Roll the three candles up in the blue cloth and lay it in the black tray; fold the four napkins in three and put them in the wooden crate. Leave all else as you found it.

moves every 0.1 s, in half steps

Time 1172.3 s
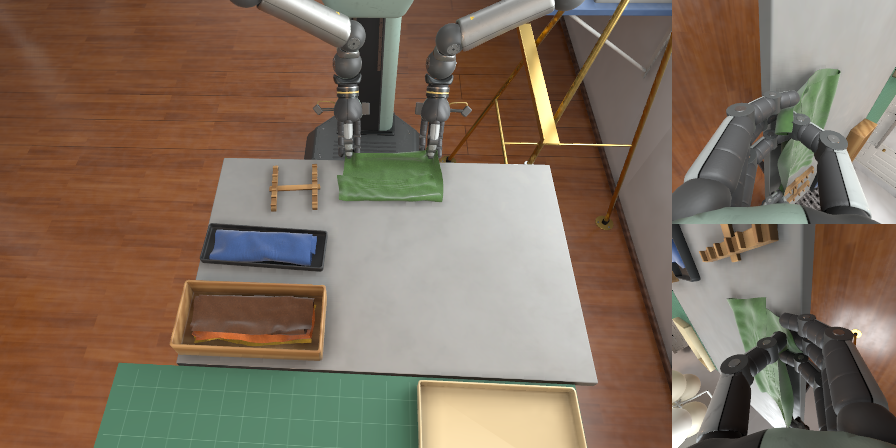C558 R500764478500579439505561579000t500495645i523504645m500511648r477500645e443661518 L555765477490579440495439421000t500504644i523506643m500490650r477505643e629675523

R497478484516500497500t500512494i500498499m500489496 L501478486514504505500
R497478482516500497500t500513494r500497499 L501480486516504505500
R499480482514498499500 L499482482516504505500
R496482480514498497500t500514493i500498500m500488496r500496499 L498482480514502503500
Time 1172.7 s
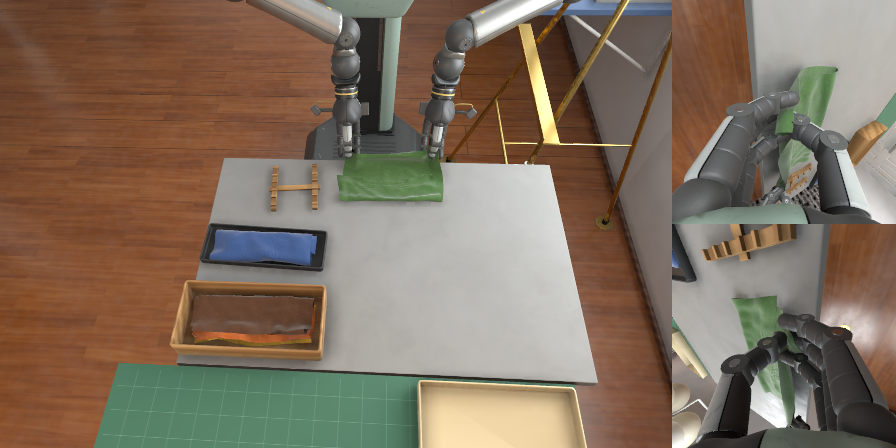C558 R500760474502586448505552585000t500495645i523503644m500511648r477499645e437659520 L555761474486586450495449414000t500504644i523506643m500490650r477505643e633672526

R496486478516500497500t500515492m500487495r500496498 L498486480514502503500
R496486476516500499500i500498499 L498488478516502503500
R498486476516500499500t500516491i500498499m500486495r500496498 L498488478516502503500
R498486476514500497500t500517491r500496498 L498488478516502503500
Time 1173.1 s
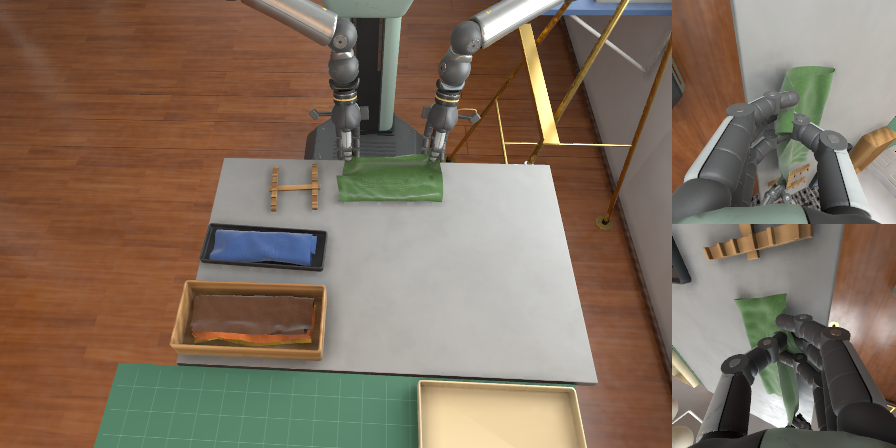C558 R499757469503591459506541591000t500495645i523501644m500511648r477498645e435659521 L555759469483591461494460409000t500504644i523506643m500489650r477505643e632671526

R496488476514500497500 L498490478514502503500
R496490476516500497500e510500497 L498490478514500503500
R496494476516500499500 L500494478516500503500
R496496474516500499500 L500496478516502503500e477492484
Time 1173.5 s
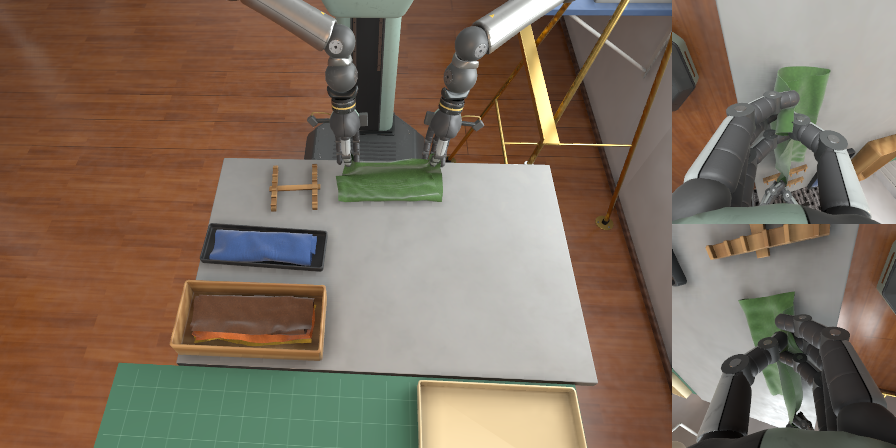C558 R499756464505595470506530595000t500496645i523500643m500512648r477498645e436658520 L555757464481594472494471405000t500504644i523506643m500489650r477505643e629670523

R496500474516500497500 L498500478516500503500
R496502474516500497500m500485494 L498502476516500501500
R496504476516500497500 L498504476516500501500
R498504476516500497500 L498504476514500501500
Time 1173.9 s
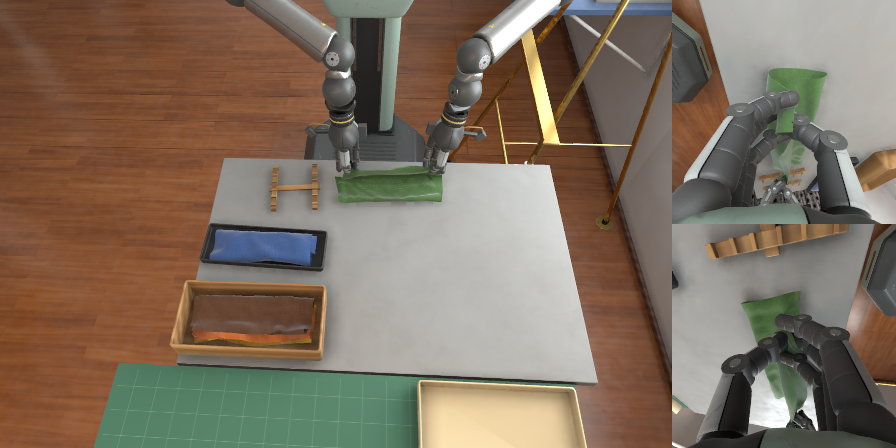C558 R498757458507598482506517598000t500496645i523500643m500512648r477498645e440661518 L554758459479597484494483402000t500504644i523506643m500489650r477505643e623669519

R498506476516500499500 L498504478516500501500
R496508478514500499500 L498506480516500501500
R497512482514500499500 L499508482514500501500
R497512484512500499500 L499510486512500499500
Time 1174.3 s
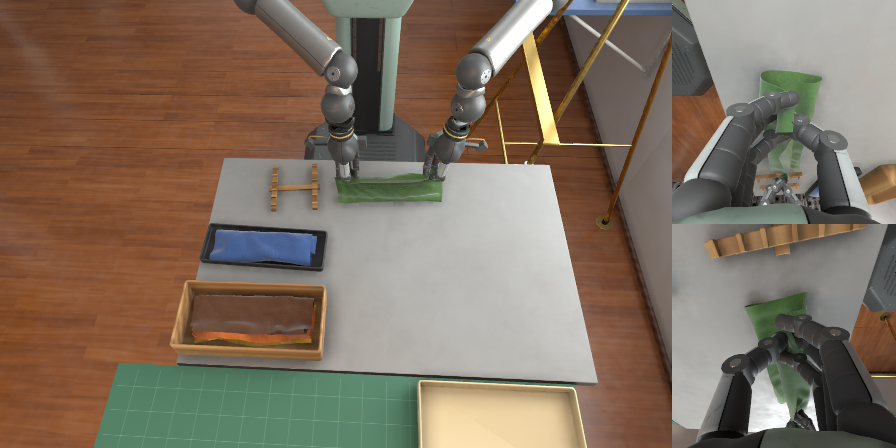C558 R498759453508599493506506600000t500496645i523500643m500512648r477498645e448665516 L554760454479598496494494400000t500504644i523506643m500489651r477505643e615670515

R497514488512500499500 L499510488512500499500
R497516488512500499500 L499512490512500499500
R497516490512500499500 L499512492512500499500
R499514492510500499500 L498510494510500499500
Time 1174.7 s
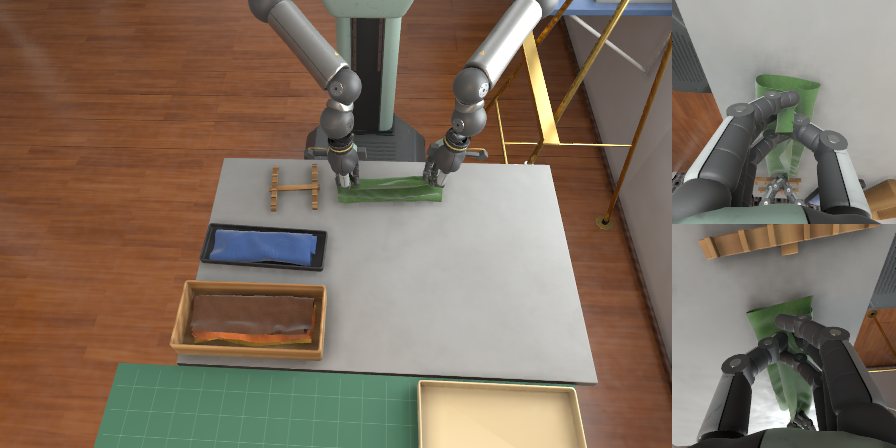C558 R498763450509600503506497600000t500496645i523500643m500512648r477498645e456669514 L554764452479598505494504400000t500503644i523506643m500489651r477505643e608671511

R498510494508500499500 L498506494508500499500
R498506498 L500504498
R498502502502500500500 L498502500502500498500
L498498502
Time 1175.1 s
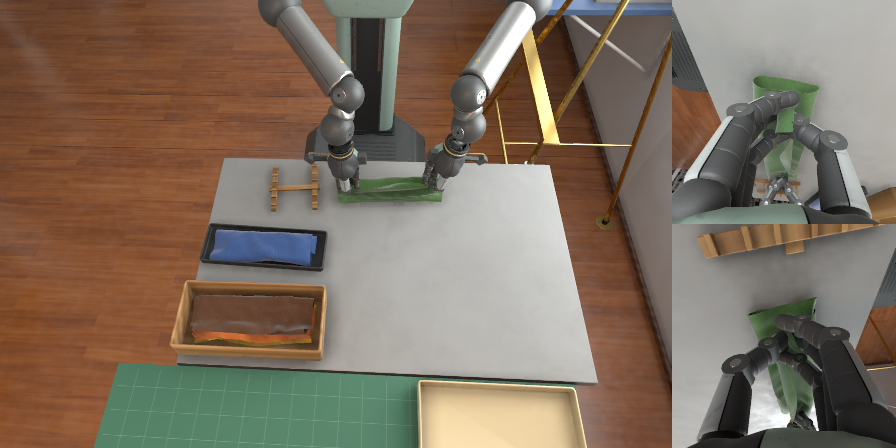C558 R498765449509599506506493600000t500496645i523500643m500512648r477498645e462672513 L554765451480598508493507400000t500503644i523506643m500489651r477505643e604672509

hold
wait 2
L500498504
R496498506 L500498506
R497500508502502500500 L499498508502500498500
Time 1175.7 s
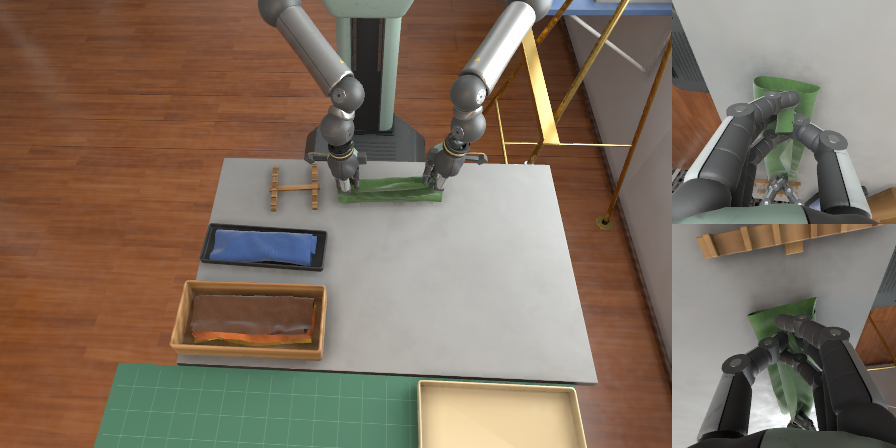C558 R498765450509599506506493600000t500497645i523500643m500512648r477498645e461672513 L554765451480598508493507400000t500503644i523506643m500489651r477505643e604672509

R497500510 L499498508504500498500
R499500510504500500500 L499500508504500498500
R497500510 L501500510502500496500
R499500510502500500500 L501500508502500496500
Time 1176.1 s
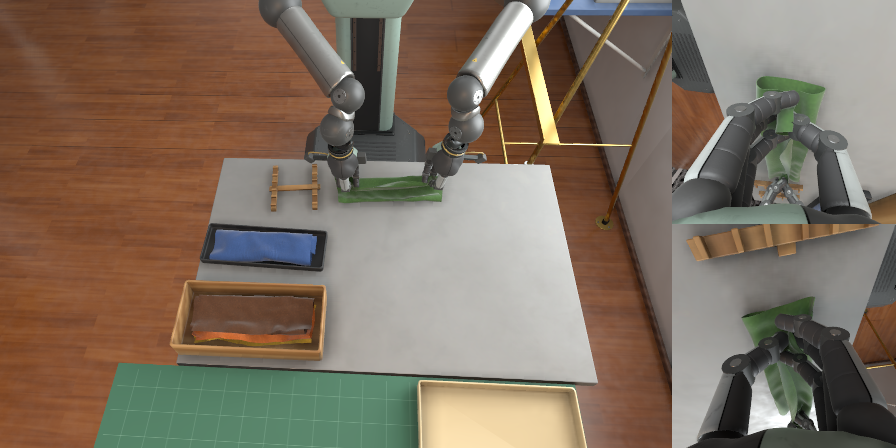C558 R498765451509599509506491599000t500497645i523500643m500512648r477498645e462672513 L554765453482598510493509401000t500503644i523506643m500489651r477505643e602672509

Rt500515491m500485494 Lr500501500
R496500502t500509494i500503501m500488495r500500499 L498498502500500496500t500492495i500496501m500515493r500497500
R498500498t500503498i500503502m500490497r500503501 L500498498t500497499i500493503m500511495r500495502
R498500498498500500500t500494500i500508503m500496498r500510502 L498498496498500496500t500505501i500487504m500504496r500489503
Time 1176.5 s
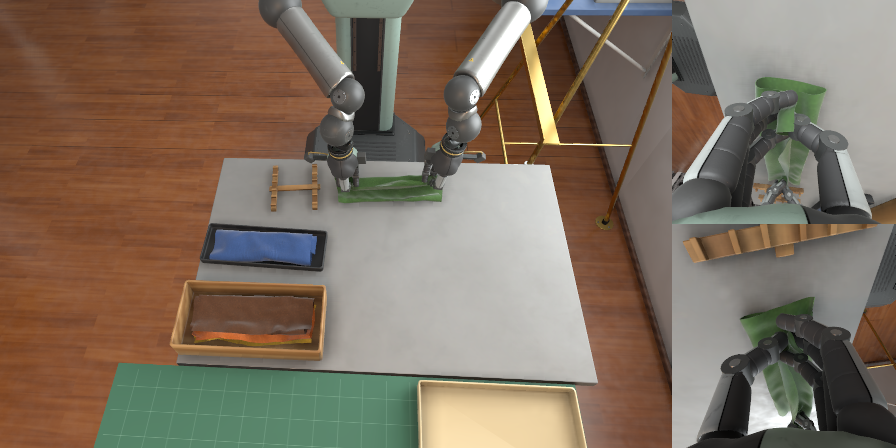C558 R498765451509599509506490599000t500496645i523502644m500512648r477500645e462673513 L554765452484598511494510401000t500504644i523503644m500489650r477502644e601672508

R500500498t500496500i500504502m500494498r500507502 L498500496t500503501i500492503m500506496r500493503
R500498498498500502500t500493500i500506501m500497498r500508501 L496500496498500496500t500507501i500492501m500504495r500492501
R500500498498500502500i500502500m500496498r500503500 L498500496i500497500m500505496r500497500
R500500496t500493500i500505500m500501498r500505500 L498498498498500498500t500507500i500495500m500501497r500495500
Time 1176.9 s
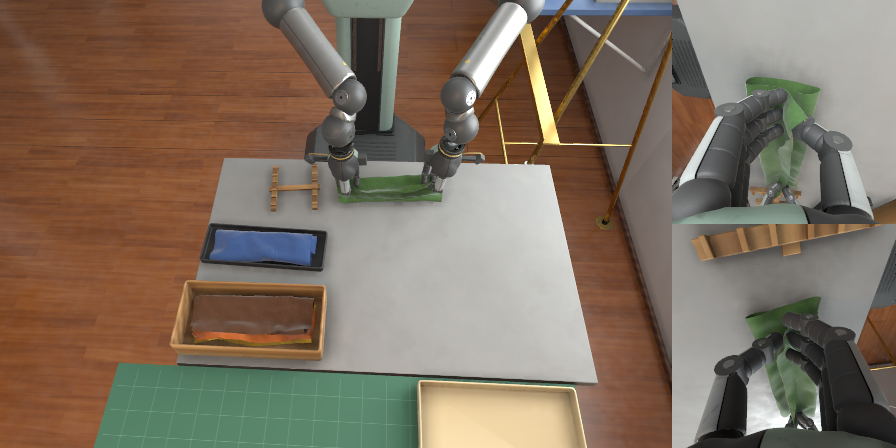C558 R498765450508599508507492599001t500490645i523508646m500508646r477508646e464673513 L554766451486599509494509401000t500509645i523493646m500492646r477493646e599672507

R498500496496500500500t500498500i500502501m500502500r500502500 L498498496496500498500i500498500m500501498r500498500
R498498496t500496500i500505501m500506501r500505500 L498496494496500496500t500506500i500495500m500495500r500495500
R498496496496500502500t500499500i500503500m500504501r500503500 L498496494496500496500t500501500i500497500m500496501r500497500
R500498494494500502500t500495500i500506500m500506500r500505500 L497496492494500496500t500503500i500494500m500493502r500494500
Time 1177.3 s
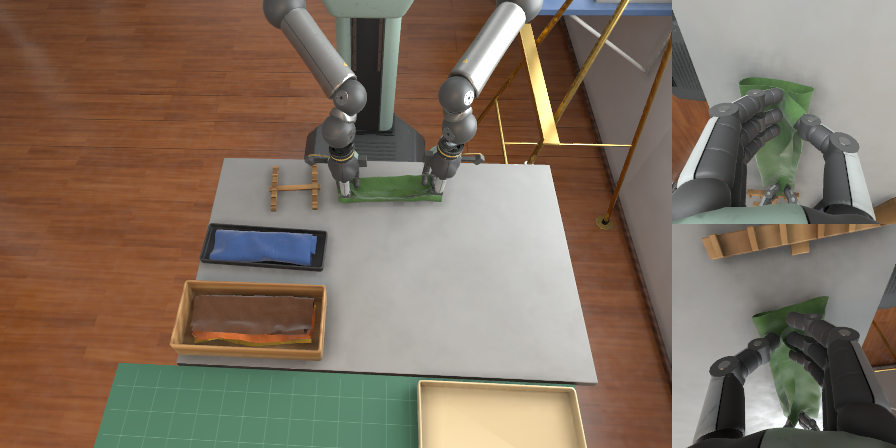C558 R498765448507600505506494600009t500486645i523512647m500512646r477512646e465673513 L554765449488599507494506400007t500515645i523489646m500490645r477489646e598671507

R497498492494500502500t500499500i500502500m500502500r500502500 L497496492494500498500t500501500i500497501m500496502r500497501
R498496494494500502500t500496500i500504500m500504500r500504500 L498496494494500498500t500504500i500494500m500494501r500494500
R498496494494500500500t500498500i500501500m500502500r500502500 L497496492494500496500t500501500i500498500m500498500r500498500
R498496494494500500500t500495500i500505500m500505500r500505500 L497496492494500496500t500504500i500495500m500495500r500496500
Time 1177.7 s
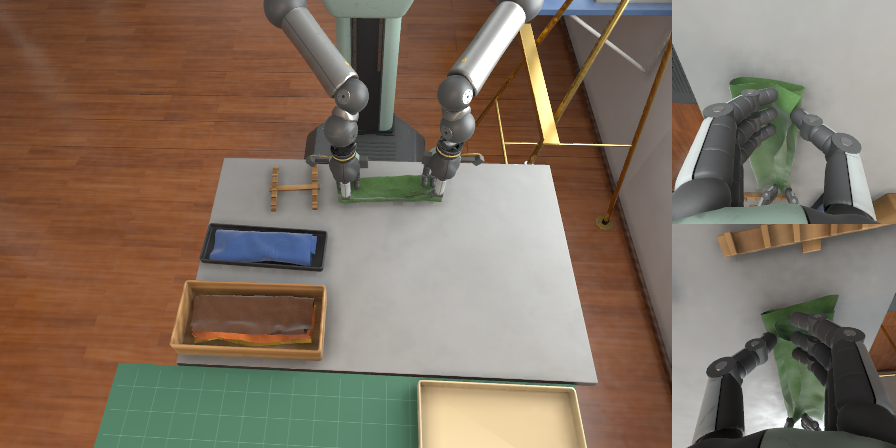C558 R498765446506600501506499600016t500483645i523516647m500516646r477516646e464673513 L554765447490599502494502400015t500517645i523484646m500485646r477484646e598671507

R497498492494500502500t500498500i500502500m500502500r500501500 L497496492494500496500t500502500i500499500m500498500r500499500
R499496492494500502500t500496500i500504500m500504500r500504500 L497496492t500505500i500496500m500495500r500496500
R498496494494500502500t500498500i500501500m500502500r500501500 L497496492496500498500t500502500i500499500m500499500r500499500
R498496494t500495500i500505500m500505500r500505500 L498498494494500498500t500504500i500496500m500496500r500496500
